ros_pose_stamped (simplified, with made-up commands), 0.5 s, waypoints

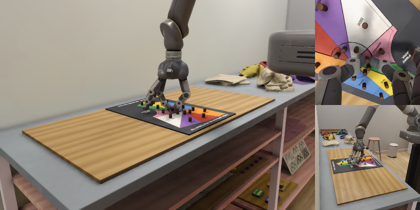R 602 36 44, 3 2 -100, 79 62 4, 6, tips 0 -16 175, 30 95 176, 0 13 178, -30 94 177. Base. Camera -153 670 315, 77 -58 -26, -60 -80 -3
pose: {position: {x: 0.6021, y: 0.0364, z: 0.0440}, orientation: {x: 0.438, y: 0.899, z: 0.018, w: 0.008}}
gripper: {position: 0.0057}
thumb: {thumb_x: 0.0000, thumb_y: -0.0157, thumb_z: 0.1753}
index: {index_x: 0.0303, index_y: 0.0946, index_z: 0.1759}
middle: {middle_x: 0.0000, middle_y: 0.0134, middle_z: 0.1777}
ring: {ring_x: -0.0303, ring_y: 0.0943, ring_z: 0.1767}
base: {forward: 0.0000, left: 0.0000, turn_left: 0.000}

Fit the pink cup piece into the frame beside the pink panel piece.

pose: {position: {x: 0.6023, y: 0.0366, z: 0.0420}, orientation: {x: 0.437, y: 0.899, z: 0.018, w: 0.008}}
gripper: {position: 0.0104}
thumb: {thumb_x: 0.0000, thumb_y: -0.0188, thumb_z: 0.1755}
index: {index_x: 0.0303, index_y: 0.0945, index_z: 0.1760}
middle: {middle_x: 0.0000, middle_y: 0.0164, middle_z: 0.1780}
ring: {ring_x: -0.0303, ring_y: 0.0942, ring_z: 0.1768}
